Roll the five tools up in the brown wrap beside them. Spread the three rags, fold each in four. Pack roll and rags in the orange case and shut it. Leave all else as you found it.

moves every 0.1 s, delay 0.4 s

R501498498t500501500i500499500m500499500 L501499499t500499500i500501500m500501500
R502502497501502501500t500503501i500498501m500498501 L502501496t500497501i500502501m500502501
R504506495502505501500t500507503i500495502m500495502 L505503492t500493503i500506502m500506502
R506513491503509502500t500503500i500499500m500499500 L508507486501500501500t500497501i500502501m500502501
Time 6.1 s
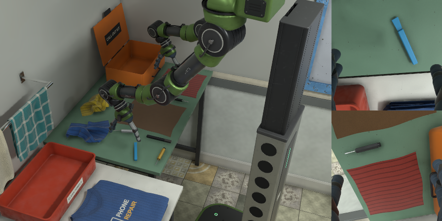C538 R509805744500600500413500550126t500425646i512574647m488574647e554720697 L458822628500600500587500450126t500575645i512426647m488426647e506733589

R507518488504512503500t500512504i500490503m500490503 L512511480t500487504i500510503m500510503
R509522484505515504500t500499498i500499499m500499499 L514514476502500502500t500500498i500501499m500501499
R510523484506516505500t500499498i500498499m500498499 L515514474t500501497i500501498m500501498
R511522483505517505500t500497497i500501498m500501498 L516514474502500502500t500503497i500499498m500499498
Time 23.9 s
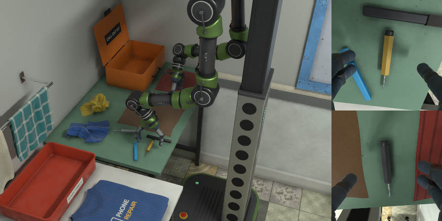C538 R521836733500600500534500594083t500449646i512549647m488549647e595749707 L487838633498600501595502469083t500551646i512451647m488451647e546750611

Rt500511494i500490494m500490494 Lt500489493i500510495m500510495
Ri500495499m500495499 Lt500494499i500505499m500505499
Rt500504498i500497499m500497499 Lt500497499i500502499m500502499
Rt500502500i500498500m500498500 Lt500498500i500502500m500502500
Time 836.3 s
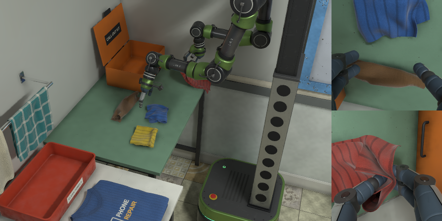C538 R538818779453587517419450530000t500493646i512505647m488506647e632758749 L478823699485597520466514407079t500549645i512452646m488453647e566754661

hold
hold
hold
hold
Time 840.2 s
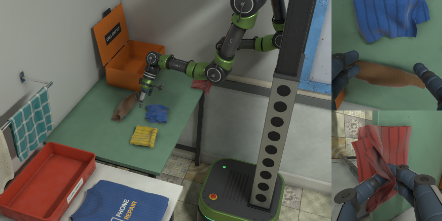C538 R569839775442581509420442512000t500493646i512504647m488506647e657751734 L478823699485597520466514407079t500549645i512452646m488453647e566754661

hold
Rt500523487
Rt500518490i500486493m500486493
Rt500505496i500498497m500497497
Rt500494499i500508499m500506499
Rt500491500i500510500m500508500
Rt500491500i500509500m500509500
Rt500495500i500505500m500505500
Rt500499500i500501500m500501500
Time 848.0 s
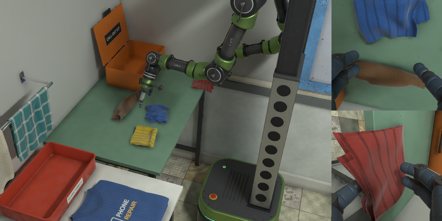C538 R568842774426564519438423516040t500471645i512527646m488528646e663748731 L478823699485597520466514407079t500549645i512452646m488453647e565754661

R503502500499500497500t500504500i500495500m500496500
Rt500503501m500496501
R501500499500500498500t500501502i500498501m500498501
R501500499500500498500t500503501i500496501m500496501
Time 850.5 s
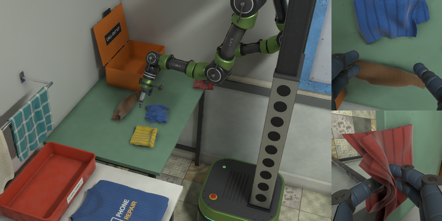C538 R570844773434573517429432518001t500492642i512509644m488510645e661749733 L478823699485597520466514407079t500549645i512452646m488453647e565754661

R492479503500504501500
R492478503500505501500
R492477503500506500500
R490476503500506500500
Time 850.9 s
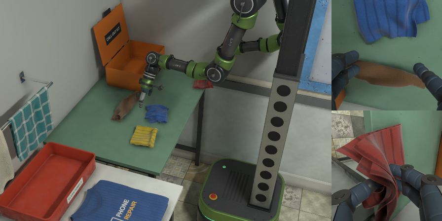C538 R568839774435573519429432520000t500492642i512509645m488510645e662749734 L478823699485597520466514407079t500549645i512452646m488453647e565754661

R490475504500507500500
R490475504500508500500
R490474504500509500500
R490474504500510500500
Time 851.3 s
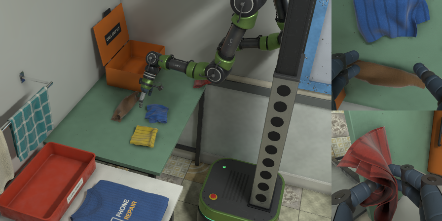C538 R565831775436573523431432525000t500492642i512509645m488510645e663749735 L478823699485597520466514407079t500549645i512452646m488453647e566754661

R490474504500510499500
R490474505500511499500
R490474504500511499500
R491475504500512500500
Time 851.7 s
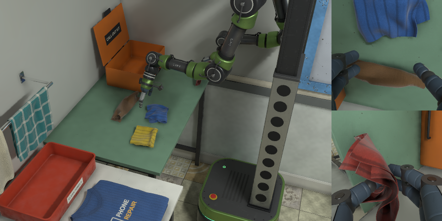C538 R561822777439573529434432532000t500492642i512509645m488510645e663749737 L478823699485597520466514407079t500549645i512452646m488453647e565754661

R491476504499512500500
R492477504499512500500
R492478504500512501500
R492479503500513501500
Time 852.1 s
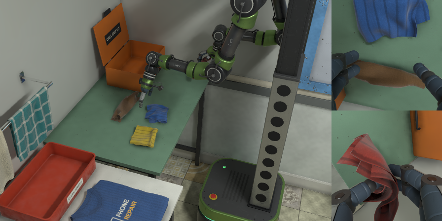C538 R558813779444574537438433540000t500492642i512509645m488510645e660751740 L478823699485597520466514407079t500549645i512452646m488453647e566754661

R492480503500513501500
R493481503500513501500
R494482502500513502500
R495484502500513502500
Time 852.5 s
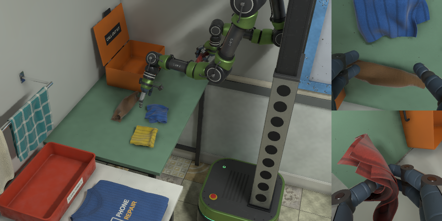C538 R554804781451574545446433551000t500492642i512509645m488510645e656752744 L478823699485597520466514407079t500549645i512452646m488453647e566754661

R495485502499513502500
R495485502499512502500
R496487502499511502500
hold
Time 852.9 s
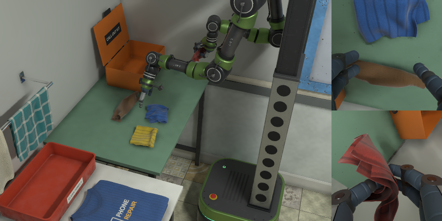C538 R552799782457574552455432558000t500492642i512509645m488510645e653754745 L478823699485597520466514407079t500549645i512452646m488453647e566754661

R499496500500503501500
hold
hold
hold
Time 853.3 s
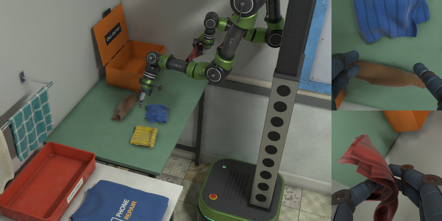C538 R550794783463573557466432565000t500492642i512509645m488510645e649755747 L478823699485597520466514407079t500549645i512452646m488453647e566754661

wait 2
L502499499 B501500500
L504499499 B503501500
L506499499 B505501500
L507500498 B507501500
L509500497 B508501500
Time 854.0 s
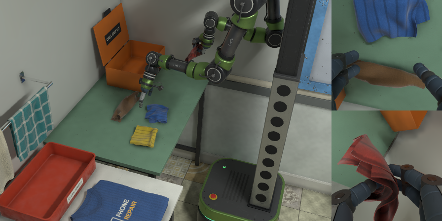C538 R550794783463573557466432565000t500492642i512509645m488510645e648755747 L478823699485597520466514407079t500549645i512452646m488453647e566754661

L511500497 B509501500
L513499497 B510501501
L515499497 B512501501
L517499496 B513502500
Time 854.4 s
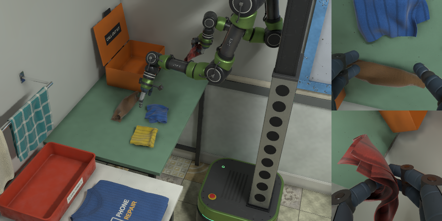C538 R548794784463573557466432565000t500492642i512509645m488510645e646755747 L478823699485597520466514407079t500549645i512452646m488453647e565755660

L517499496 B514502500
L518500496 B515502500
L519500496 B515502500
L520500496 B516502500
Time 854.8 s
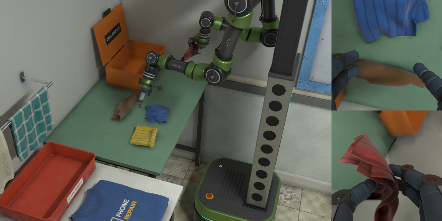C538 R544794785463573557466432565000t500492642i512509645m488510645e642755748 L477823699485597520466514407079t500549645i512452646m488453647e565756659

L520499495 B516502500
L520499495 B516502500
L520500495 B516502501
L521500495 B516502501
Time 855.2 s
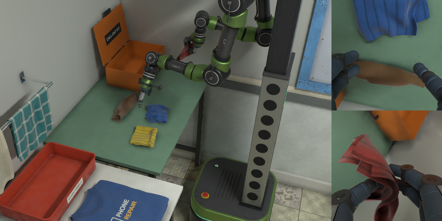C538 R537794786463573557466432565000t500492642i512509645m488510645e636755750 L477823699485597520466514407079t500549645i512452646m488453647e563757658

L520500496 B516503500
L519499496 B515503500
L518499496 B514502500
L517499496 B513501500
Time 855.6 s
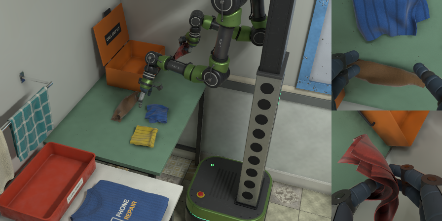C538 R529794788463573557466432565000t500492642i512509645m488510645e627755752 L477823699485597520466514407079t500549645i512452646m488453647e562758655

L516499497 B512501500
L515499497 B511502500
L513500497 B510502500
L511500497 B509501500
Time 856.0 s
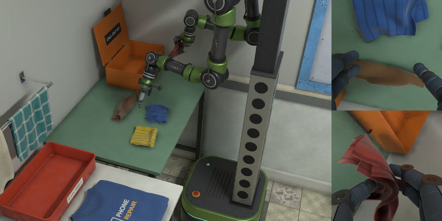C538 R524794789463573557466432565000t500492642i512509645m488510645e622755753 L477823699485597520466514407079t500549645i512452646m488453647e561758654

L509500497 B507500500
L508499498 B505501500
L507499499 B503501500
hold
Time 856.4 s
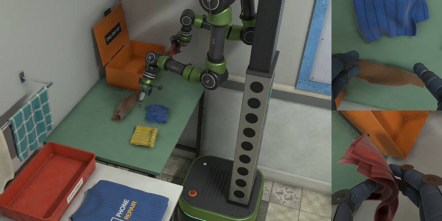C538 R519794790463573557466432565000t500492642i512509645m488510645e617755754 L477823699485597520466514407079t500549645i512452646m488453647e560758652

hold
hold
hold
hold
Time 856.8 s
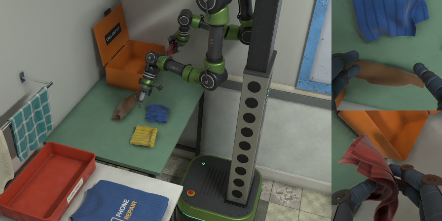C538 R516794790463573557466432565000t500492642i512509645m488510645e615755754 L477823699485597520466514407079t500549645i512452646m488453647e559758651

R497497502500503502500
R494494505500507503500
R491492507499509504500
R490492508499510505500
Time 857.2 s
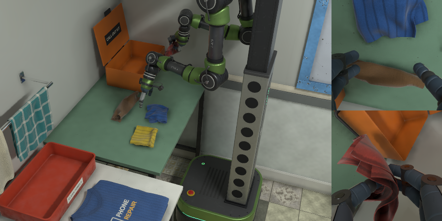C538 R517794790463573557466432565000t500492642i512509645m488510645e615755754 L478823699485597520466514407079t500549645i512452646m488453647e559758651

R489493509499510505500
R488493509498511505500
R487493510498511506500
R487493510498511506500
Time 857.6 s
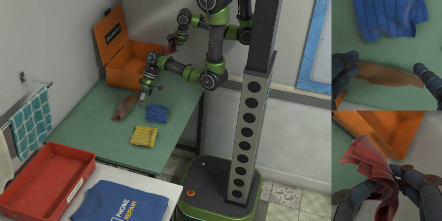C538 R515792792465572559472431567000t500492642i512509645m488510645e613755755 L478823699485597520466514407079t500549645i512452646m488453647e559758651

R486494512498511505500
R485494512497512505500
R484495513497512505500
R483496513496512504500
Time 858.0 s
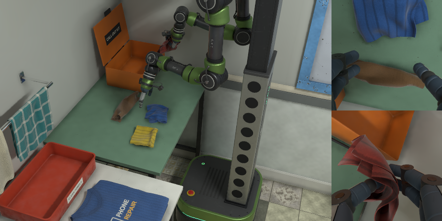C538 R510790795468571562485431571000t500492642i512509645m488510645e608756755 L478823699485597520466514407079t500549645i512452646m488453647e559758651

R483497514496512503500
R482497514496512503500
R480499515496513502500
R478500516495514502500
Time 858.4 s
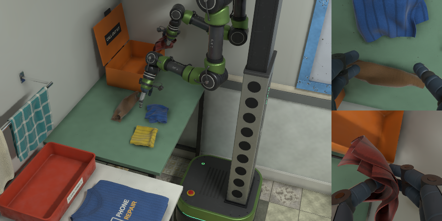C538 R505788800473572564500433574000t500492642i512509645m488510645e601757756 L478823699485597520466514407079t500549645i512452646m488453647e559758651

R475501518494515502500
R474502519494516502500
R473504520495515501500
R474505519495514501500
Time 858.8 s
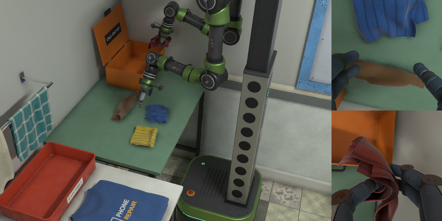C538 R498788805480574564514437577000t500492642i512509645m488510645e592758759 L478823699485597520466514407079t500549645i512452646m488453647e559758651

R477506518496513501500
R482506516496511501500
R487508512497507500500
R492509509498504499500
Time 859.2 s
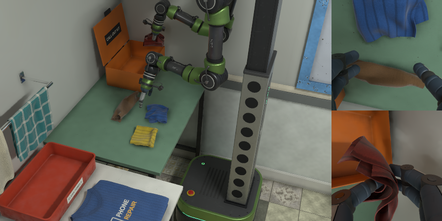C538 R488789813492579561531443576000t500492642i512509645m488510645e575756765 L478823699485597520466514407079t500549645i512452646m488453647e559758651

R496513507498501498500
R498517506498500496500
R499522505498500494500
R499525504498500493500
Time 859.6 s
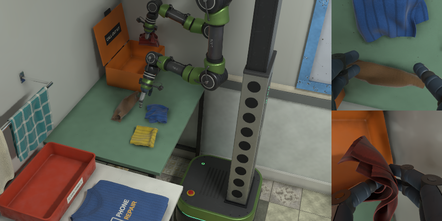C538 R482791818499581559540447574000t500492642i512509645m488510645e569754768 L478823699485597520466514407079t500549645i512452646m488453647e560758651

R499527504498500493500
R500526503497500493500
R500524503498500494500
R501522502498500495500
